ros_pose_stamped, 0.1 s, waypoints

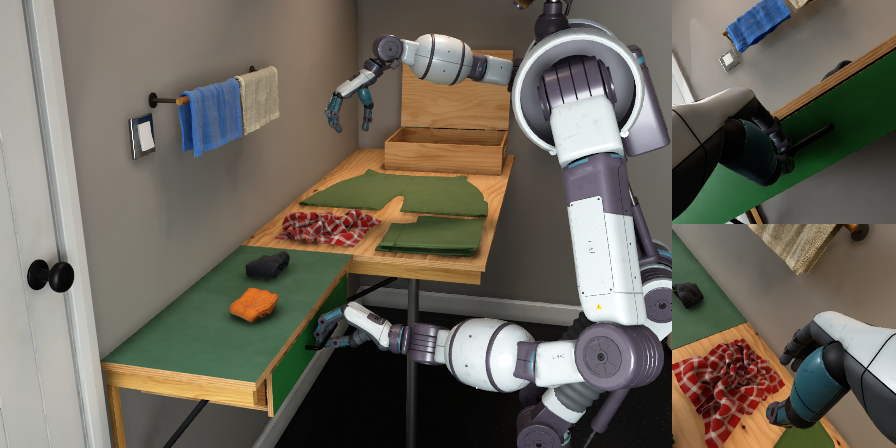R 677 -465 1089, -1 0 -100, 91 42 -1, 60, tips 21 17 153, 30 98 154, 6 98 154. L 571 178 708, 82 -4 -58, -58 3 -82, 0, tips 23 -49 152, 32 -66 154, 6 -64 153. Base. Camera 104 1658 1491, 27 -91 -31, -96 -28 -2
right_pose: {position: {x: 0.6771, y: -0.4654, z: 1.0890}, orientation: {x: -0.537, y: -0.844, z: 0.003, w: 0.003}}
right_gripper: {position: 0.0604}
right_thumb: {thumb_x: 0.0213, thumb_y: 0.0172, thumb_z: 0.1532}
right_index: {index_x: 0.0297, index_y: 0.0979, index_z: 0.1542}
right_middle: {middle_x: 0.0061, middle_y: 0.0982, middle_z: 0.1541}
left_pose: {position: {x: 0.5705, y: 0.1783, z: 0.7083}, orientation: {x: -0.611, y: 0.645, z: -0.331, w: 0.319}}
left_gripper: {position: 0.0000}
left_thumb: {thumb_x: 0.0230, thumb_y: -0.0493, thumb_z: 0.1522}
left_index: {index_x: 0.0318, index_y: -0.0656, index_z: 0.1545}
left_middle: {middle_x: 0.0061, middle_y: -0.0643, middle_z: 0.1529}
base: {forward: 0.0000, left: 0.0000, turn_left: 0.000}

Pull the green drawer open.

right_pose: {position: {x: 0.6750, y: -0.4654, z: 1.0905}, orientation: {x: -0.537, y: -0.844, z: 0.004, w: 0.002}}
right_gripper: {position: 0.0602}
right_thumb: {thumb_x: 0.0214, thumb_y: 0.0170, thumb_z: 0.1530}
right_index: {index_x: 0.0294, index_y: 0.0981, index_z: 0.1542}
right_middle: {middle_x: 0.0061, middle_y: 0.0990, middle_z: 0.1541}
left_pose: {position: {x: 0.5282, y: 0.1766, z: 0.7133}, orientation: {x: -0.609, y: 0.648, z: -0.330, w: 0.318}}
left_thumb: {thumb_x: 0.0257, thumb_y: -0.0794, thumb_z: 0.1384}
left_index: {index_x: 0.0284, index_y: -0.0436, index_z: 0.1441}
left_middle: {middle_x: 0.0068, middle_y: -0.0573, middle_z: 0.1484}
base: {forward: -0.0002, left: 0.0004, turn_left: 0.000}
